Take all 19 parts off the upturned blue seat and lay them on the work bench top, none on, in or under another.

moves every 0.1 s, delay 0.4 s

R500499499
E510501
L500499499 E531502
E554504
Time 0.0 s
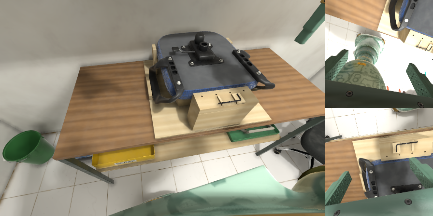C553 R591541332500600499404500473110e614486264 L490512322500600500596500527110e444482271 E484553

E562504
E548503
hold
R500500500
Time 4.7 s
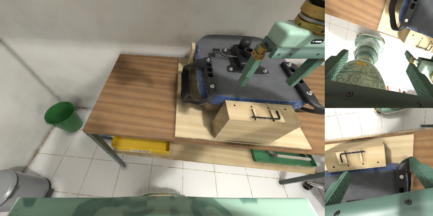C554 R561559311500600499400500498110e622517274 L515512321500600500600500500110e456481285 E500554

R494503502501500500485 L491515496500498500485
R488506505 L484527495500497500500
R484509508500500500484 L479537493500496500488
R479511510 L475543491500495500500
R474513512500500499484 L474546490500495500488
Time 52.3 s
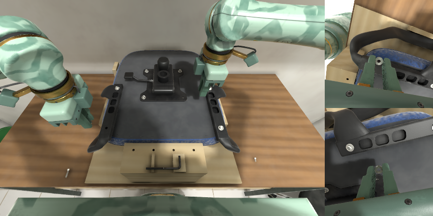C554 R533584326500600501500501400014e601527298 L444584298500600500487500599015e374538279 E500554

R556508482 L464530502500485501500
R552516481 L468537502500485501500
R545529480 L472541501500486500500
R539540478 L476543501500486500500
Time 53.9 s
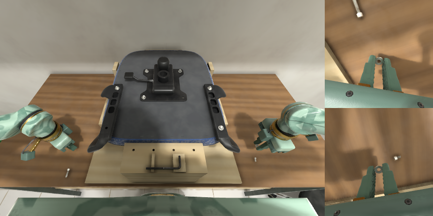C554 R594637299500600499500499400014e634545251 L404642300500600499416500554015e363550252 E500554

L500501500
hold
R500504500500500499500
hold
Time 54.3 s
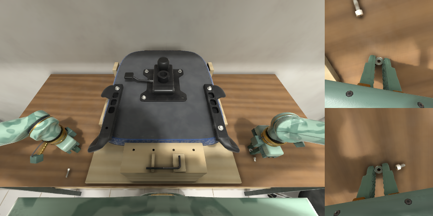C554 R593647299499600500500500400014e633549255 L404647300500600500414500551015e364553254 E500554

hold
R500503500500500500510 L500501500500500500510
R500501500500500500508 L500499500500500500508
R500495500500502500500 L500495500500501500500
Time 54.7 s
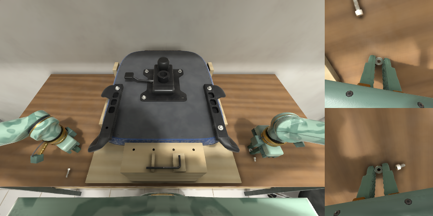C554 R593647299500600500500500400014e633549255 L404647300500600500414500552015e364553254 E500554

R500484501500505500500 L500488500500503500500
R501467504500513500500 L500477501500509500500
R501454507500522500500 L499468501500516500500
R502447510500531500500 L498460503500524500500
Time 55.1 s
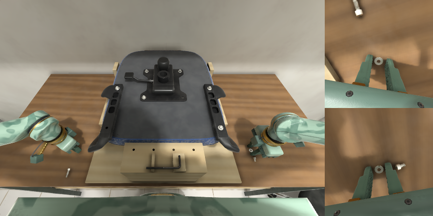C554 R593647299499600500500500400023e633549255 L404647300500600500414500551023e364553254 E500554

R502444512500537500500 L498455505500531500500
R499445515500539500500 L499454505500535500500
R494448519499539501500 L500454506499537500500
R486453526499538501500 L502456508499537500500
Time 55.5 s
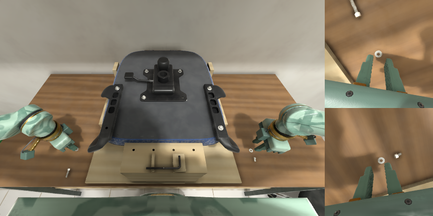C554 R594634301500600500480500402022e634544251 L404638300500600500422500563023e363549251 E500554

R480458532499536500500e491488535 L507458510499537500500
R476461535500534500500e487485540 L513461514499535500500
R474462536500534500500e483485541 L519463517500533500500e506493525
R470466536500534500500 L523464518500533500500
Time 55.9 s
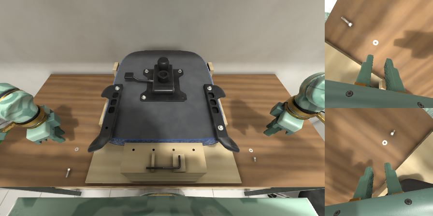C554 R593610307500600500430500428022e635540249 L403618303500600500463500593023e361543248 E500554

R467472535500534500500 L524465519500532500500
R461482533500534500500 L526469520499532500500
R456491531500534500500 L528474521499532500500
R452496531501534500500 L532482522500532500500
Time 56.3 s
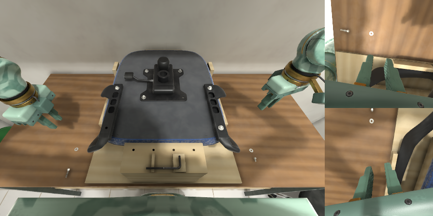C554 R584592322500600500403500474022e630534265 L409600309500600500516500599023e362540253 E500554

R451499530501534501500 L535489523500531499500
R450500529501533501500 L536495524500531499500
R450500530501534500500 L538498525501532500500
R451500530501534500500 L537501523501530500500
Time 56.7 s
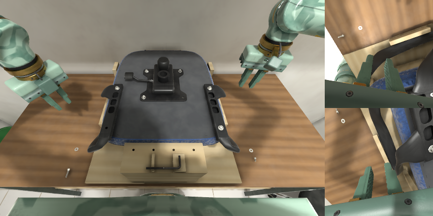C554 R567584337501600499403501526022e617526284 L420586318499600500561501579023e368536268 E500554

R451501529501533501500 L535503521500529499500
R456505526501530501500 L532505519500526499500
R462509524501528500500 L528508515501523500500
R470515521501525500500 L522510511501519500500
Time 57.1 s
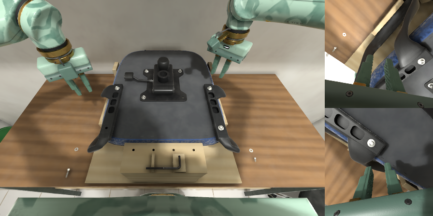C554 R545583350501600499429501570022e596521299 L436583329499600500591501541023e379533284 E500554

R476518518501521501500 L516511507500514499500
R484519513501516500500 L510510504500508499500
R489518509501511500500 L506510502501504500500
R495516504501505500500 L503509500501502500500
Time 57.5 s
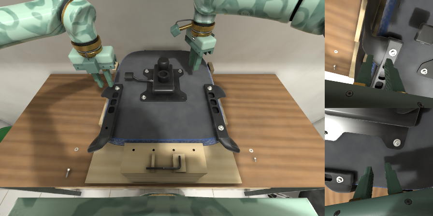C554 R525585362500600499469501595022e573521308 L450586337499600500600501502023e391531295 E500554

R499513501501502500500 L501508499
R500509500 L500505499
R500505500 L500503500
R501504500
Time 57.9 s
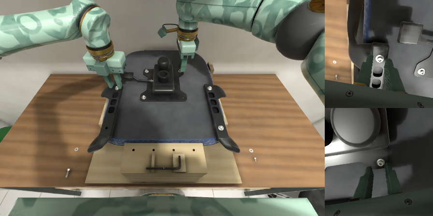C554 R517593368500600499494501600022e560528310 L455591340500600500599500487023e396533299 E500554

hold
hold
R500501500500504500500 L499500500499501500500
R499498500500508500500 L499498500
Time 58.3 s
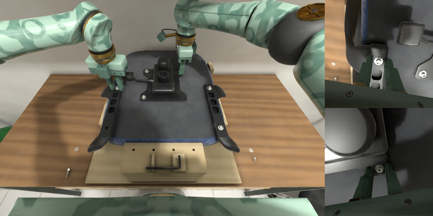C554 R516596369500600500496500600022e559530311 L456593340500600500599500487023e396535299 E500554

R499497500500510500500 L499498500500501500500
R499498500500510500477 L499498500501502500477
hold
R500499500500498501500 L500500499500497500500
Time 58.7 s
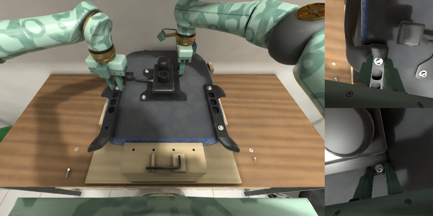C554 R516596368500600500500500600022e559530311 L455592340500600499599500485023e396534299 E500554

R500499499500478500500 L500500499500477500500
R500499499501457500500 L500500499500456500500
R500500499500447500500e503505499 L500500499500447500500
R500500499500446500500 L500500499500446500500e500513500
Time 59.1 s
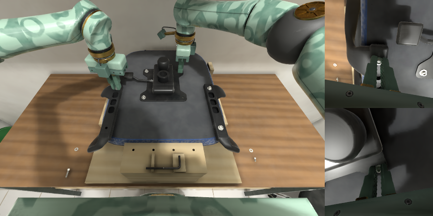C554 R516596369500600500510500599008e558529311 L455592340500600500599500484009e396534299 E500554

R500500499500445500500 L500500499500446500500
R501500499500445500500 L500500499500445500500
R501500498500446500500 L500500500500445500500
R501500498500446500500 L500499500500445500500e502514500
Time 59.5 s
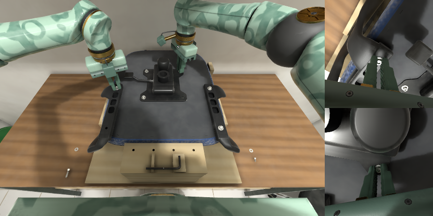C554 R516596369500600500448500586008e559531311 L455592340500600500588500548008e396536299 E500554

R501500498500446500500 L499499499500446500500
R501500498500446499500 L499499499500446500500
R501500498500445499500e499505500 L500499499500445501500
R502501498499445499500 L500499500500445501500
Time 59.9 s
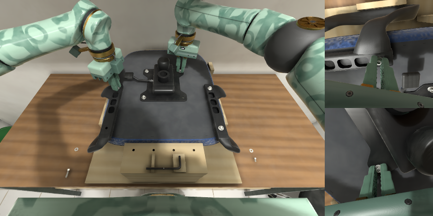C554 R516595369499600500402499519008e560535311 L455592340500600500523500597008e396541299 E500554

R502501498500446499500 L500499500500446500500
R502501498500445499500 L500499500500446500500e500504499
R502501498500445499500 L499499499500445501500e499499500
R502501498500445499500 L499499499500445501500e499499500
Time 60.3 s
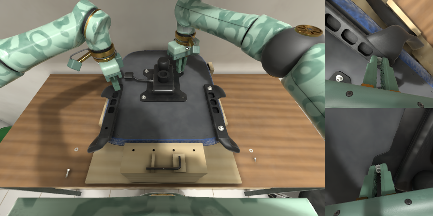C554 R516595369499600500420499440008e561538311 L455592340500600500444500583008e397547298 E500554

R502501498499446499500 L499499499500446501500e500498500
R502501498499445499500 L499499499500446501500
R502501498500446500500 L499499500500446501500e500500500
R502501498500446500500 L500499500500446501500e500496501
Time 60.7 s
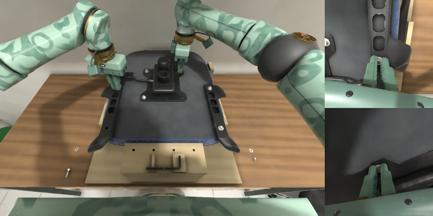C554 R516595369499600500491500400008e560541311 L455592340500600500401500514008e397549298 E500554

R502501498500446500500 L500499499500446501500e500497501
R502501498499446499500 L499499499500446501500e500498501
R502502498500446499500 L499499499500446501500e500499500
R502502498500446500500 L499499499500445501500e500498500
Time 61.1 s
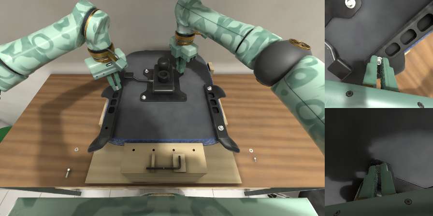C554 R516595369499600500568501427008e560544310 L456592340501600500423500436008e398550298 E500554

R502502498499445500500 L500499499499445501500
R502502498499445499500 L500499499499446501500e501500501
R502502498500445500500 L500499499500446500500
R501502498500449500500 L499499499500449500500
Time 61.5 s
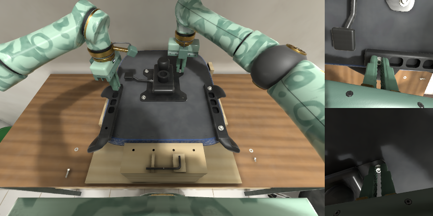C554 R516595369499600501600501501008e559546310 L455592340500600500496500400008e397550298 E500554

R501502498499469499500 L499499499500469500500
L500499499500489500500
hold
R501502497500500500500
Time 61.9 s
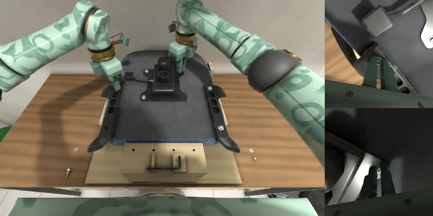C554 R516595369499600501567500575008e559548310 L455592340500600500571500429008e398551298 E500554

hold
hold
R500499499500500500500
hold
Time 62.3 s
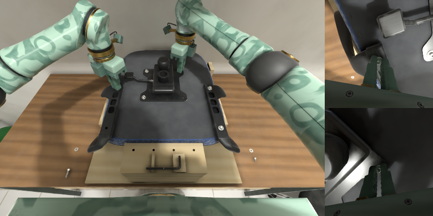C554 R516595369500600500552500585008e558549310 L455592340500600500583500444008e398552298 E500554

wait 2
R501501498499500500510 L500500499500500500510
R501503497499504499508 L500500499500504500508
R501502498499524499500 L500500500500523500500
R500500499500544500500 L500500500500544500500
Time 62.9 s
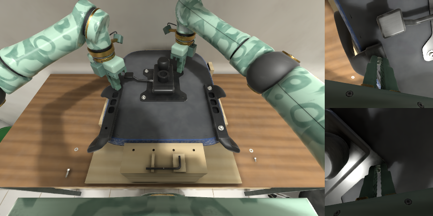C554 R516595369499600501551500586008e558549310 L455592340500600500583500444008e398552298 E500554

R500500500500553500500 L500499500500552500500
R501500500500554500500 L500499499500554500500
R500500499500555500500 L500499499500555500500
R501500499500555499500 L500499499500554500500
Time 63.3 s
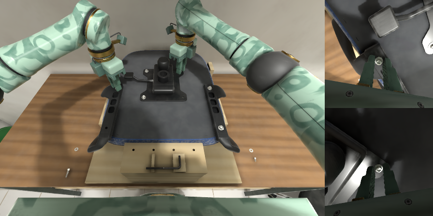C554 R516595369500600500571500570016e558549310 L455592340500600500566500425016e398551298 E500554

R500500499500555499500 L500499500500554499500
R500499499500555500500e503492501 L500499500500555499500
R501499500500555500500 L500500500500555500500
R501499500500554500500 L501500499501554500500
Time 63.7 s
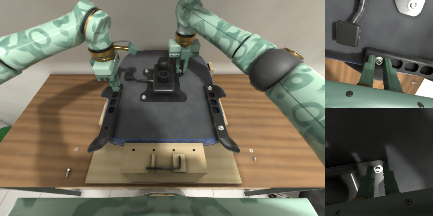C554 R516595369500600500600500495016e559548310 L455592340500600500490500401016e397545299 E500554

R500499499500554500500 L501499499500554500500
R500499499500554500500 L500499499500554500500
R500499500500555500500 L500499500500555499500
R500499500500554500500e500491501 L500499499500554499500
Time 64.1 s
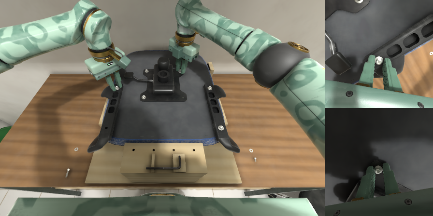C554 R516596369500600500563500422016e560545310 L455592340500600500419499441016e396540299 E500554

R500499499500555500500 L500499499500555500500
R500499499500554500500 L500500500500554500500
R500499499500555500500 L500500500500555500500
R500499500500555500500 L500499500500555499500
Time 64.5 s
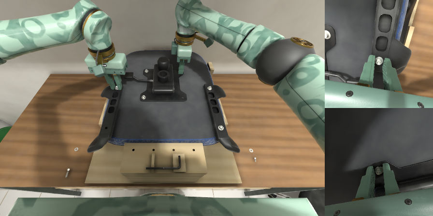C554 R516596369500600500485500401016e560543311 L455592340500600500402500520016e396535299 E500554

R500499500500554500500 L500499499500554499500
R500499500500554500500e498490500 L500499499500554500500
R500499499500554501500 L500499499500554500500
R500499499500555501500 L500499499500555500500
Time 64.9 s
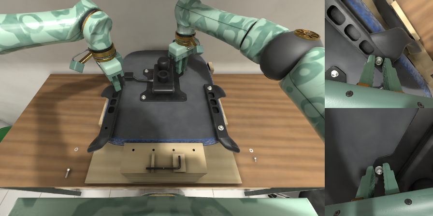C554 R516595368500600500416500445016e561539311 L455592340500600500449500586016e396531299 E500554

R500499500500555500500 L500500499500555500500
R500499500500554500500 L500500500500554500500
R500499499500554500500 L500500500500554500500
R500499500500555500500e497490499 L501499500500555500500
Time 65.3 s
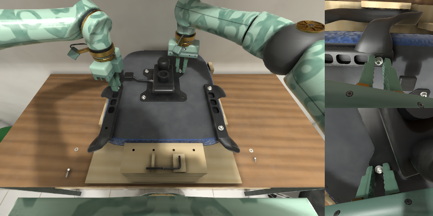C554 R516596368500600500403500525017e560536311 L455592340500600500530500595016e397527299 E500554

R500499500500554500500 L501499499499555500500
R500498500500550500483 L500499499499550500484
R499499499500532501500 L500499499500531500500
R500499499500507500500 L500500500500507500500
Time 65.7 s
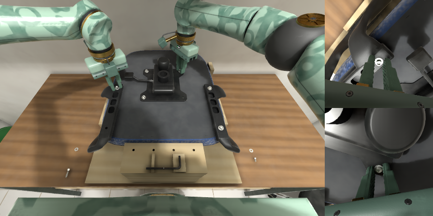C554 R516596368500600500454500589016e560533311 L455592340500600500591500542016e397524298 E500554

R500499499500478500500 L500500500500479500500
R500499499500456500500 L500499500501456500500
R500499499500447500500 L500499500501447500500
R500499499500446500500 L500499500500445500500e498511501
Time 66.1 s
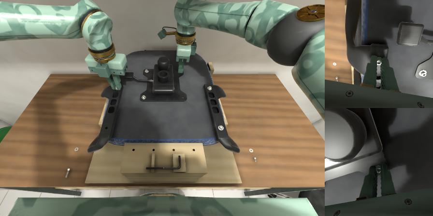C554 R516596369500600500511500599008e559530311 L455592340500600500599500485009e398521298 E500554

R500499498500445500500e502505500 L500499500500445500500
R500500498500445500500 L500499500501445500500
R501500498500446500500 L500499500501446501500
R501500498499445500500 L500499500501445501500
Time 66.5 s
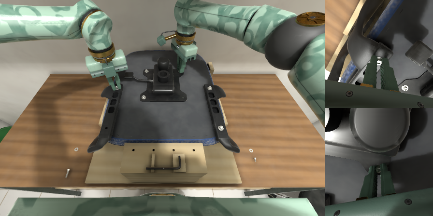C554 R516596369500600500448500586008e559533311 L455592340500600500588500547009e398523298 E500554

R501500498499445500500 L500499500501445500500
R501500497499446500500 L500499500501446500500
R502500497500445500500 L500499500501445500500
R502500497500445499500e502504500 L500499500501445500500
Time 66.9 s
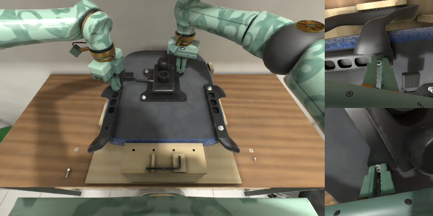C554 R516596369500600501402500519008e560536311 L455592340500600499524501597009e397527299 E500554

R502500497499445499500 L500499500501446501500
R502500497499445499500 L499499500500446501500
R502501497499445499500 L500499500500445500500
R503501498500445499500 L500499500501445500500
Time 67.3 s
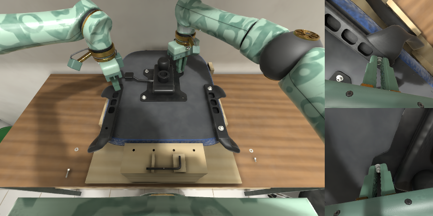C554 R516595369499600501420500440008e561540310 L456592340500600499444501583009e397530299 E500554

R503501498500445499500 L500499500501445501500
R503501498499446499500 L500499500500445501500
R503501498499446499500 L500499500500446501500
R503501498500445500500 L500499500500446501500
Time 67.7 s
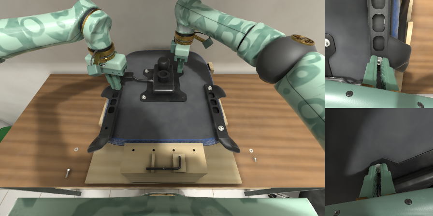C554 R516595369499600500491500400008e560542311 L456592340500600499401500514009e396534299 E500554

R503501498500445500500e501504500 L500499500500445501500
R503501498500445499500 L500499500500445501500
R502501498500445499500 L500499500501445500500
R502501498499445499500 L500499499501446500500e501516499
